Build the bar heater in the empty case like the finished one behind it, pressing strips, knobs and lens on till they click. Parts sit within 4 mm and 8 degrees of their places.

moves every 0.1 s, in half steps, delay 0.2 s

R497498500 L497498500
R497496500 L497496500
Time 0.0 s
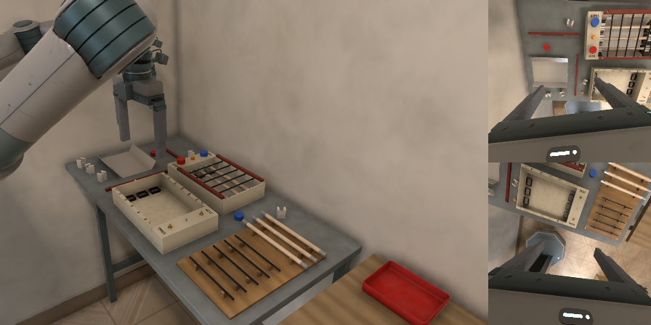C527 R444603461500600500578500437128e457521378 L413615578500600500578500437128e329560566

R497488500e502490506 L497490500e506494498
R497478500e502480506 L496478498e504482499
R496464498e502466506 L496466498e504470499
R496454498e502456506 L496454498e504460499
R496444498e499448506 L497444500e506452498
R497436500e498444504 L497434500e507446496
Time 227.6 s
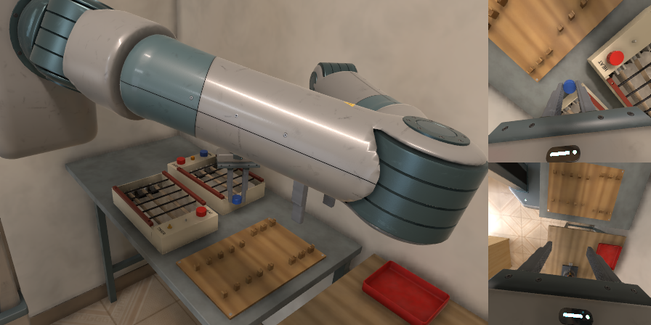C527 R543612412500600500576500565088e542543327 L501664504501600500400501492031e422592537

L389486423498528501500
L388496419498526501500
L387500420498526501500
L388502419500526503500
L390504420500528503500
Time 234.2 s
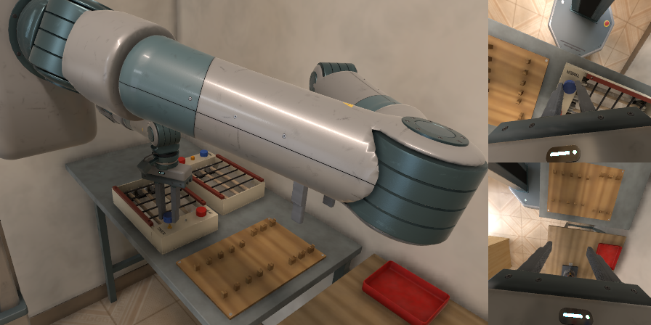C527 R543612412500600500576500565088e542544327 L456665472500600500405500533031e403603538

L498518501e500500500
L498518501e500498500
hold
L497508500
hold
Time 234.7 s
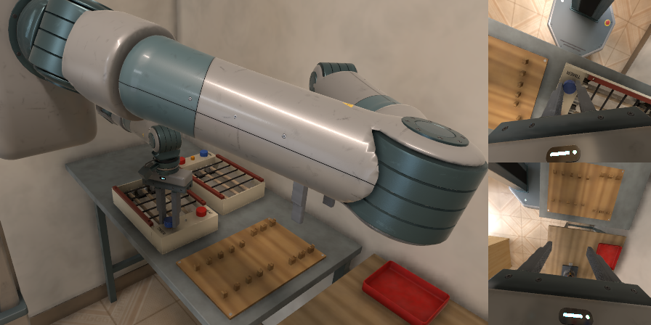C527 R543612412500600500576500565088e542544327 L456669472500600500406500533031e403603538

hold
hold
L497504500
L497512500
L497518500
L497522500
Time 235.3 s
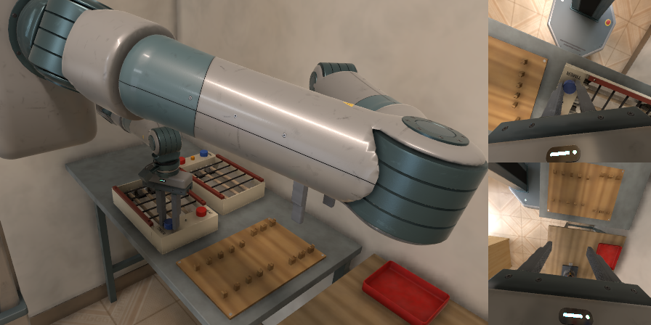C527 R543612412500600500576500565088e542544327 L456670472500600500405500533031e402604538

L497524500
L497526500
hold
hold
L496512501
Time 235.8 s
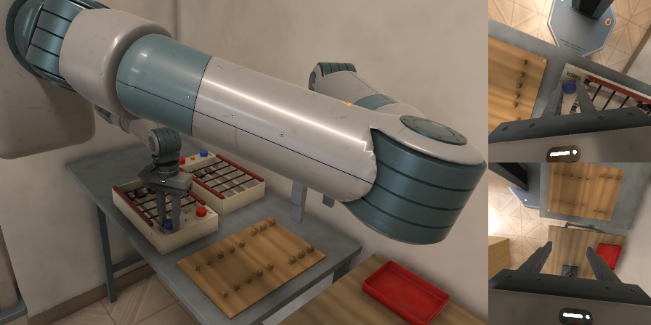C527 R543612412500600500576500565088e542544327 L456670472500600500406500533031e402604537

L496502501
L496496501
L496490501
L497488500
L497490500
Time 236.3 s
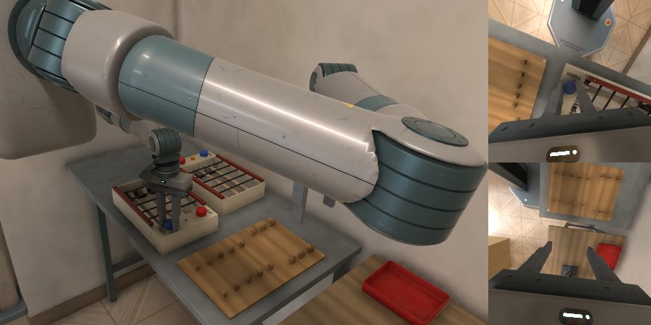C527 R543612412500600500576500565088e542544327 L456670472500600500406500533030e402604537

hold
hold
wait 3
L497488500
L497476500
L497468500
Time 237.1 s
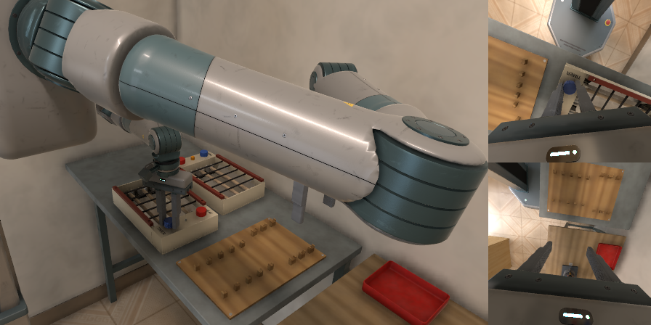C527 R543612412500600500576500565088e542544327 L456669472500600500405500533030e402604537

L497468500
L497478500
hold
hold
hold
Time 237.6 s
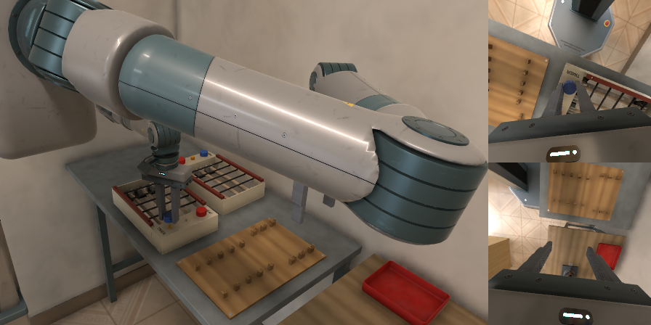C527 R543612412500600500576500565088e542544327 L456664472500600500406500533030e404602538

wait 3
L498508504
L499516506
L499520506
L500520503
L498518501
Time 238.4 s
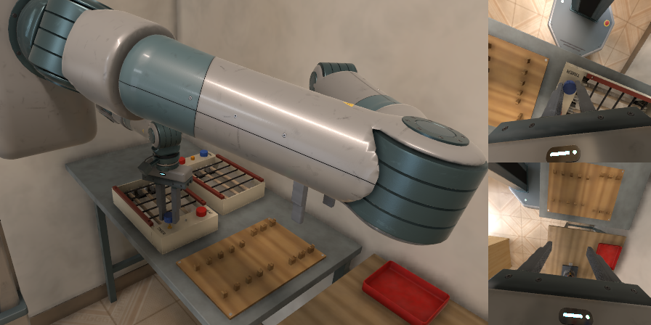C527 R543612412500600500576500565088e542544327 L456666472500600500405500533030e403603538

L497518500
L497514500
hold
hold
hold
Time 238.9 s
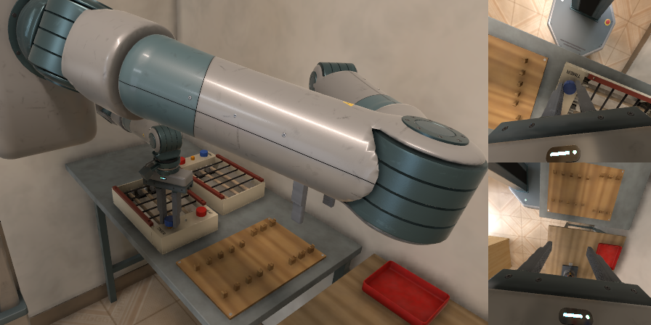C527 R543612412500600500576500565088e542543327 L456668473500600500406500533030e402603538

L497504500
L497500500
L497498500
L497498500500500500514
hold
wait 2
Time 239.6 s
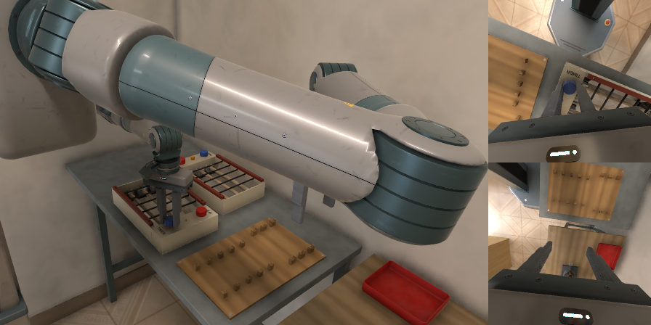C527 R543612412500600500576500565088e542544327 L456668473500600500406500533044e402604538

hold
L496490498
L496482498e509492505
L497476497e511490507
L497476497e512490505
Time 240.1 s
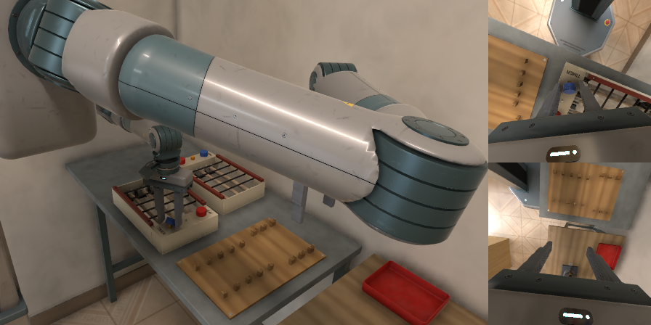C527 R543612412500600500576500565088e542544327 L456667472500600500406500533044e403603538

hold
hold
hold
L496498501500500500460
L496498501500500500460
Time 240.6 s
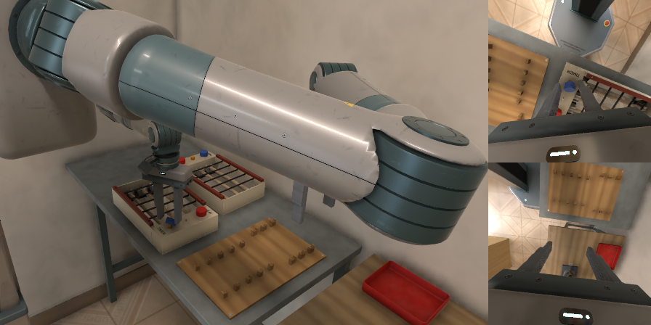C527 R543612412500600500576500565088e542544327 L456664472500600500406500533044e404602538

L496498501500500500473
hold
L500504503
L500508503
L500516503
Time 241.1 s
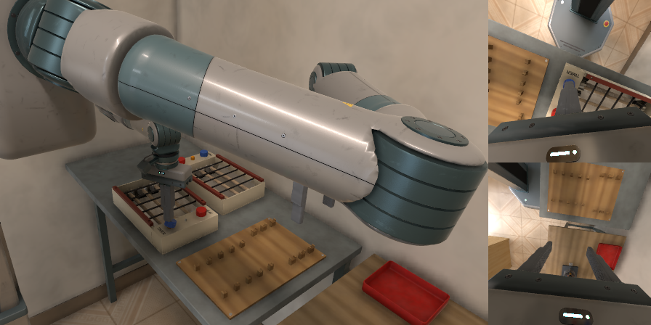C527 R543612412500600500576500565088e542544327 L456664472500600500406500533000e404602539

L500522503
L501526504
L498520501
L497526500
L497532500
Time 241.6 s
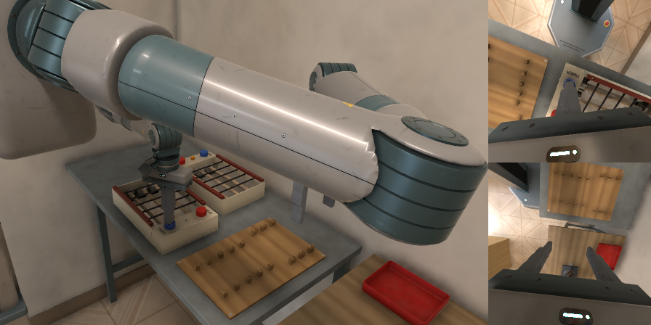C527 R543612412500600500576500565088e542544327 L456666472500600500406500533000e403603538

L498536501
L498536501
L498534501
L498522501
L498508501
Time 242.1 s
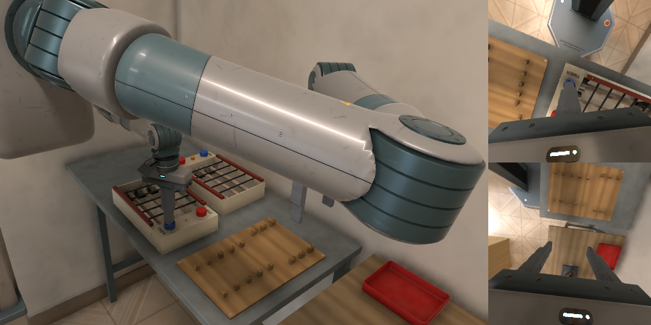C527 R543612412500600500576500565088e542544328 L456666472500600500406500533000e403603538

L498496501
L498486501499500498540
L498482501500500497540
L497484500500500497540
L496492498500500500514
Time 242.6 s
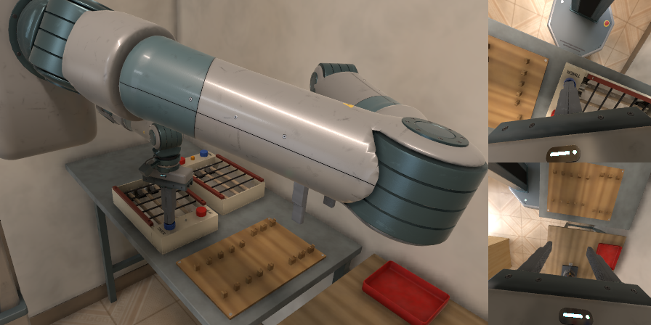C527 R543612412500600500576500565088e542544327 L456665472500600500406500533031e403603538

L496496498500500500500
L497498500
L498500501
L498508501
L497514500
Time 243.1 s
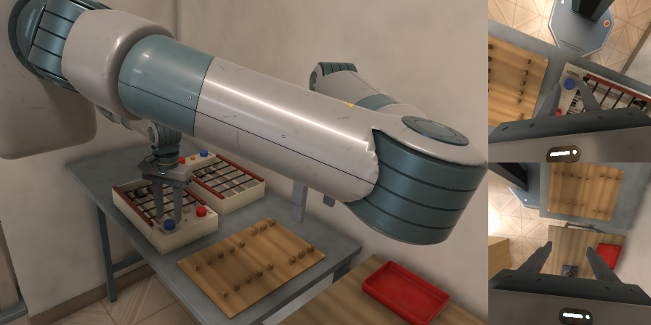C527 R543612412500600500576500565088e542544327 L456664472500600500406500533045e403602538

L497520500
L497522500
L497522500
L497518500
L497512500
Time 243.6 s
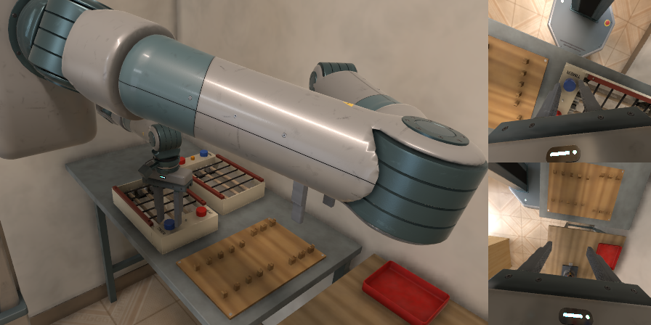C527 R543612412500600500576500565088e542544327 L456668472500600500406500533045e402604537

hold
hold
hold
L497500500500500500460
L497500500500500500460
L497498500500500500467
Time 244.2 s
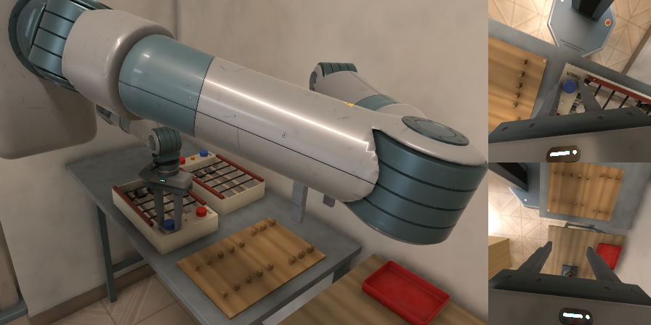C527 R543612412500600500576500565088e542544327 L456670472500600500406500533033e402604537

hold
hold
L497496500
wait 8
L497494500500500500513
Le507494505
hold
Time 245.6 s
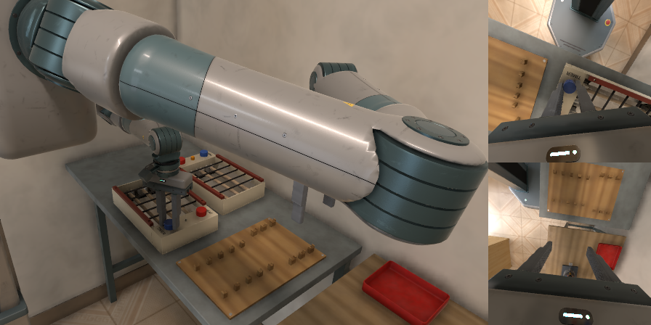C527 R543612412500600500576500565088e542544327 L456669472500600500406500533044e402604537

hold
L498490501
L497472503
L481458518500496500500
L456456544500492500500
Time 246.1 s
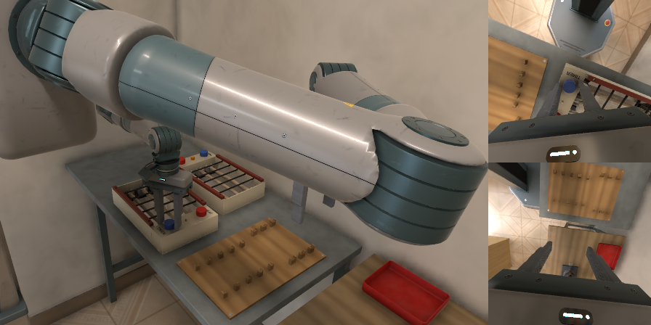C527 R543612412500600500576500565088e542544327 L456667472500600500406500533044e403603538

L429466574500488500497
L412480594500486500500e390458571
L403490602500486500500e373450572
L402496605500486500500e366442567
L402498605500486500500e361438558
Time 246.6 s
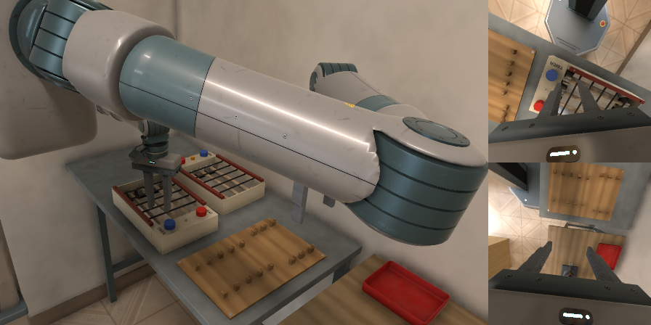C527 R543612412500600500576500565088e542544327 L443661486500600500403500525041e386597549

L402498605500486500500e359432549
L399498604500486500497e358422542
L399498604500486500500
L399498604500486500500
L402500605500486500500
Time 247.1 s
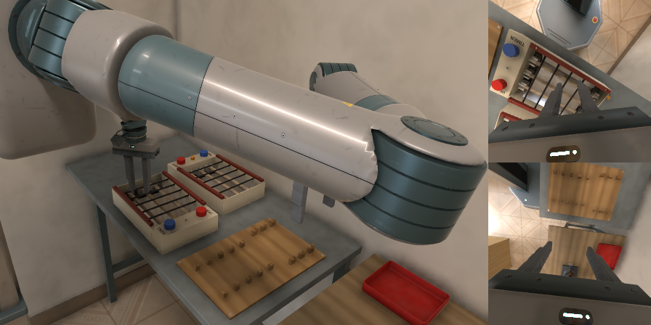C527 R543612412500600500576500565088e542544327 L423661509500600500401500515038e356582560

L402504605500486500496
L405516602501486502500
L416534590501486502500e418434495
L434560571500486500500
L455570546500486500500
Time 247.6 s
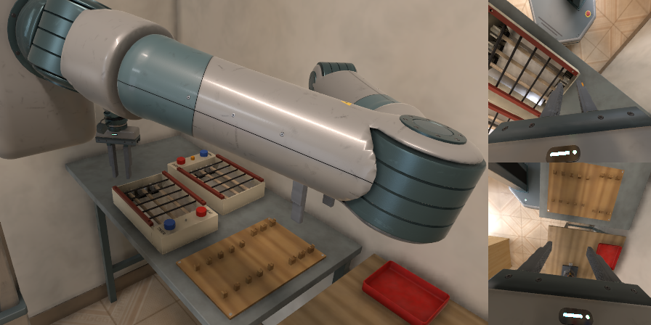C527 R543612412500600500576500565088e542544327 L402665532500600500400500504034e331565561

L475566523
L489546509503494500500
hold
L499508498
hold
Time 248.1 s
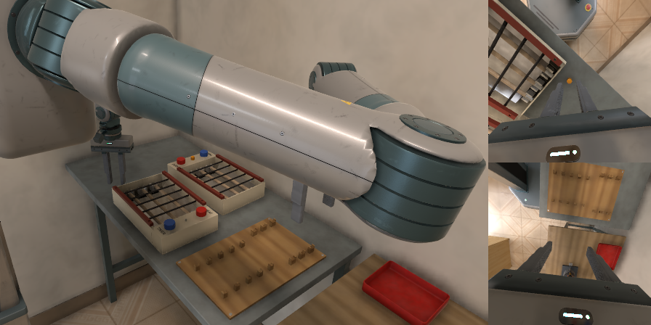C527 R543612412500600500576500565088e542544327 L398675537500600500400500499034e328565560

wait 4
L502500499
hold
hold
hold
L499512498
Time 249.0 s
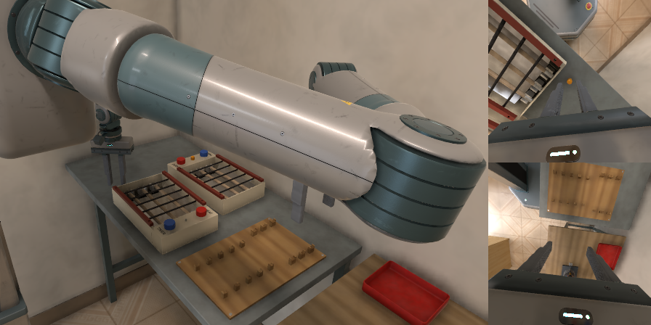C527 R543612412500600500576500565088e542544327 L398676537500600500400500499034e329566560

L500526497
L500540497
L500542497
L499538498
L499532498
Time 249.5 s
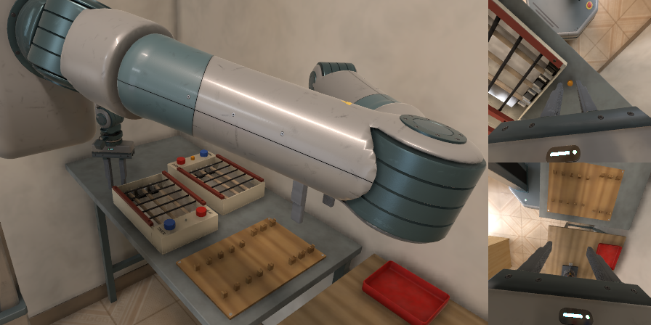C527 R543612412500600500576500565088e542544327 L399682536500600500400500498034e330569559

L497520500
hold
hold
L499500498500500500466
hold
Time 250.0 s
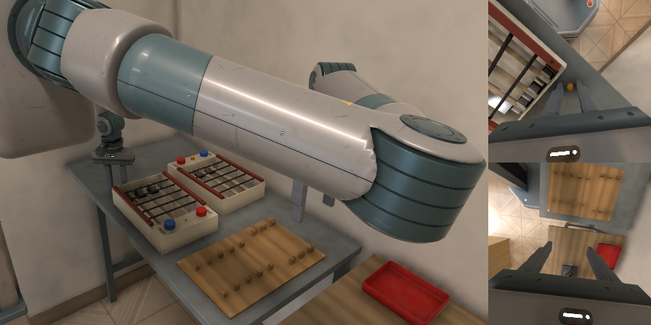C527 R543612412500600500576500565088e542544327 L398686536500600500400500499034e331571558

hold
hold
L499496498
L499480498
L500460500
L500430500e487460513
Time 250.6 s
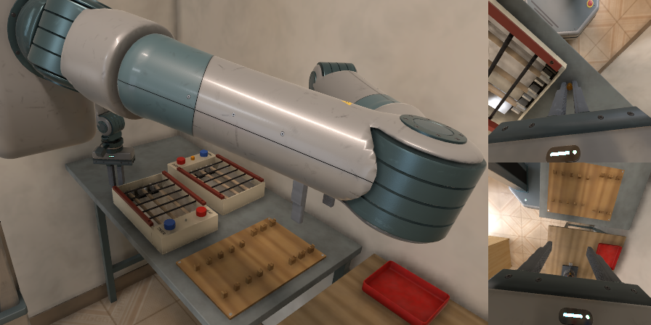C527 R543612412500600500576500565088e542544327 L398685536500600500400500499015e331571558

L503408495e487452516
L520396481500504500500e500460518
L542398463500506500500
L569420442498508501500
L588446427498508501500
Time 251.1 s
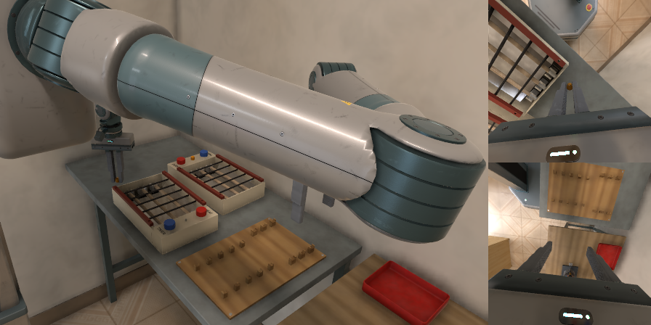C527 R543612412500600500576500565088e542544327 L403665533500600501400500501015e330564561

L601472418498508501500
L606488415500508500500e625580500
L606496412e634578493
L606498412502506499500e638576484
L606498412499506498500e639570476
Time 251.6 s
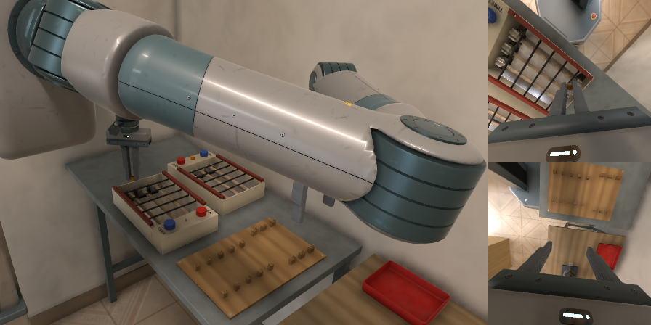C527 R543612412500600500576500565088e542544327 L424661516500600500400500506015e351577562

L606498412499508498500e641564469
L606498415499508498500e640556462
L605500413e639550455
L606500415502506499500
L604502416502506499500
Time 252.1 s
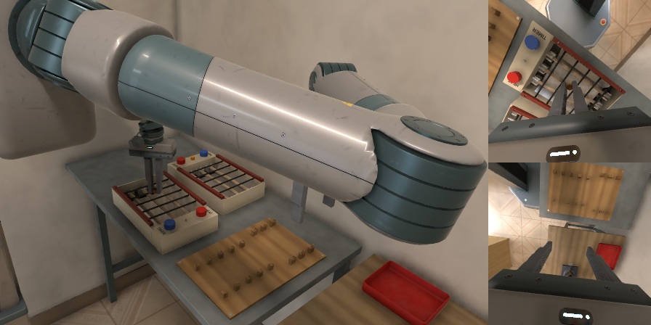C527 R543612412500600500576500565088e542544327 L446661497500600500401500510015e380591555

L598506418500508500500
L588512427500508500500
L565518446
L540522467
L517518483
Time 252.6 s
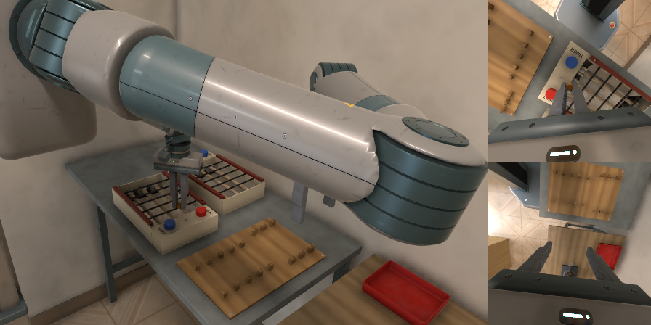C527 R543612412500600500576500565088e542544327 L465663482499600500401499516015e405598542

hold
hold
hold
hold
hold
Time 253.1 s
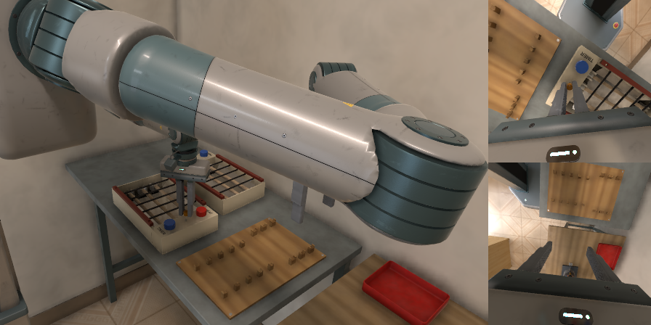C527 R543612412500600500576500565088e542544327 L467665481500600500401500516015e407599540

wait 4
L496498501
hold
hold
L496508501
L496518501
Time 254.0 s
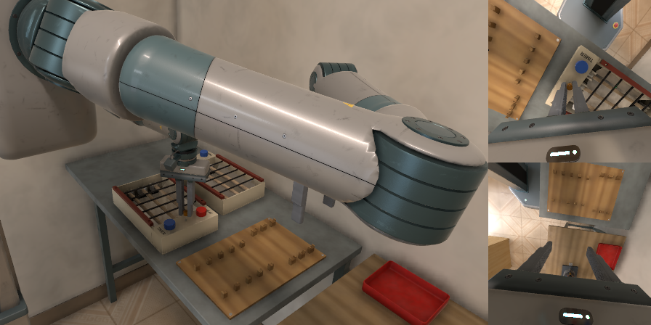C527 R543612412500600500576500565088e542544327 L467665481500600500401500516015e406599540

L496522501
L497520500
L499518498
L499518498
L497512500
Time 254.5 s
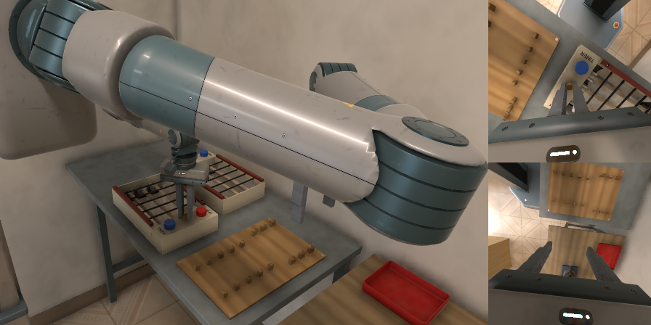C527 R543612412500600500576500565088e542544327 L466669481499600500401499516015e405601539

hold
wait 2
L497506500e503496503
L497510500
L497516500
L497520500
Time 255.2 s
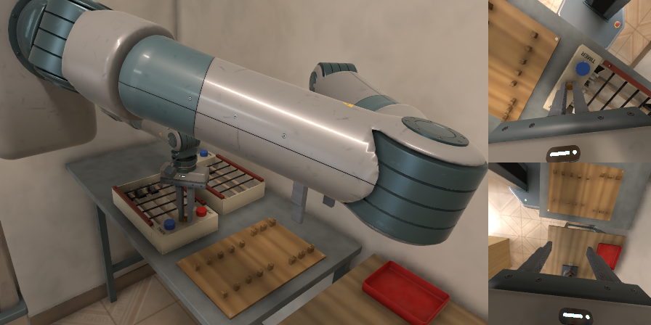C527 R543612412500600500576500565088e542544327 L466670481500600500401500516015e405601539

L496524501
L496524501
hold
hold
L496514501
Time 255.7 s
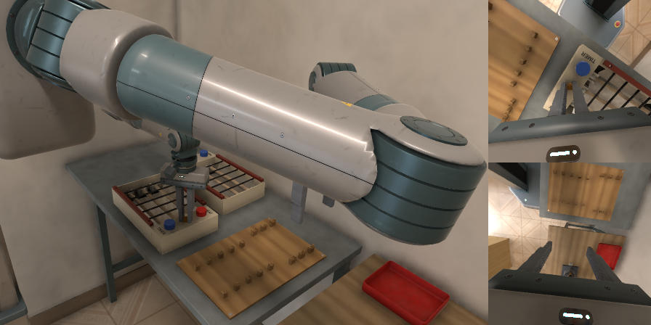C527 R543612412500600500576500565088e542544327 L466671481500600501401500516015e405601539

L496506501
L496500501
L496494501
hold
hold
hold
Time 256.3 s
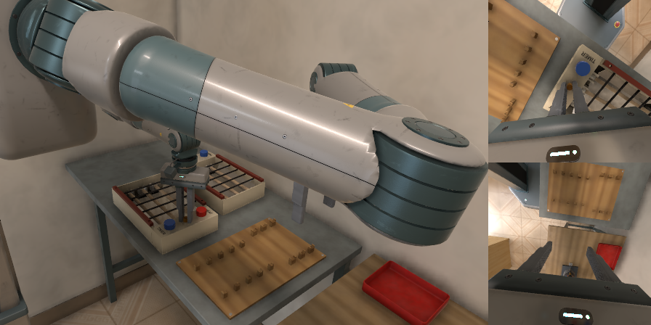C527 R543612412500600500576500565088e542544327 L466671481500600500401500516015e405601539

hold
hold
L497494500500500500500
hold
hold
L497494500500500500513
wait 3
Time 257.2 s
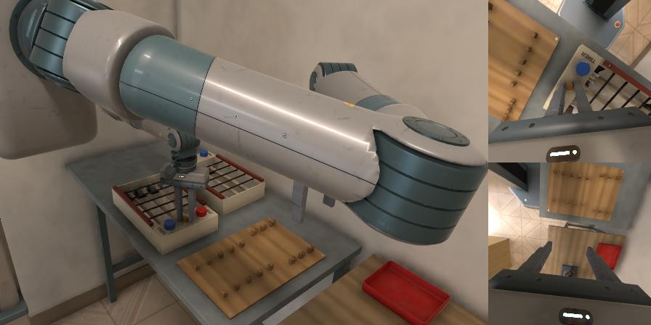C527 R543612412500600500576500565088e542544327 L466670481500600500401500516028e405601539

L498490501
L497474500
L492452512500500500503
L482434531
L468426555500500500514
L456426575
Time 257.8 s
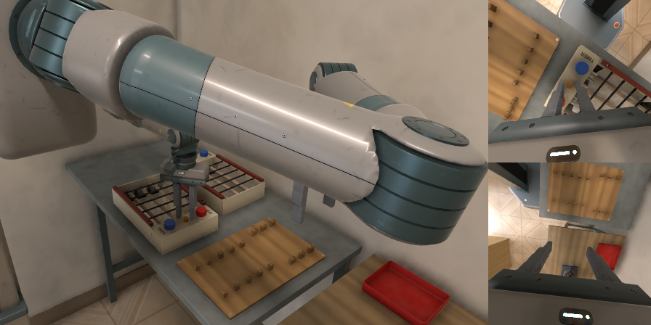C527 R543612412500600500576500565088e542544327 L466665482500600500401500516031e405598542

L449430592500500500511e438438572
L445434600
L445436603500500500511
L444438601
L444436601500500500511
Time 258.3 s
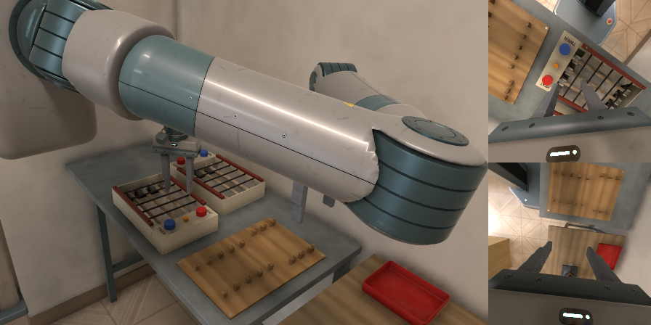C527 R543612412500600500576500565088e542544327 L456649501500600500401500516067e392586556

L442438603
L445440600500500500509
L447444593e416430536
L457452577500500500503e434440527
L468464558e453452518
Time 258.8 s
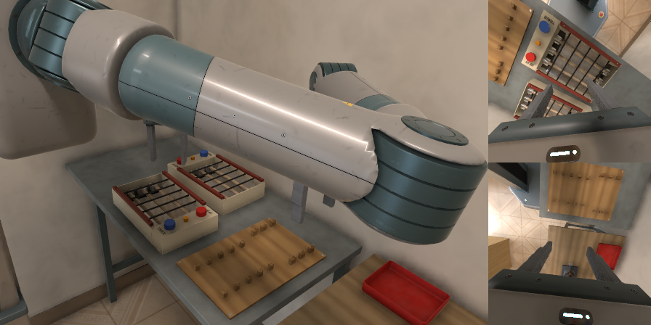C527 R543612412500600500576500565088e542544327 L446638520501600500401501516087e372572566

L478478536e471474509
hold
L495496507
hold
hold
